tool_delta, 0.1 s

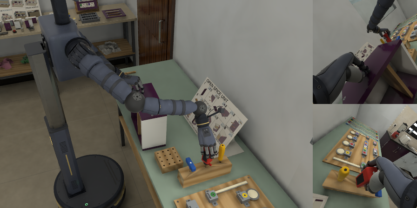R 273 1043 931, 16 99 -1, 17 -4 -99, 32, tips -7 23 121, 22 65 126, 7 75 128, -12 75 122, -27 61 109. L -88 966 1287, 48 86 -15, -82 51 28, 0, tips 13 -48 121, 24 -48 125, 6 -54 127, -10 -41 63, -21 -40 57. Base. Camera 2086, 0 63 78, 100 -1 0

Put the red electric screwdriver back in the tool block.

R502500503500500500486t500501500i500499500m500499500r500499500l500500500 L498506513497500500500t503501501i498504498m500508496r500500500l500500500 B500500500
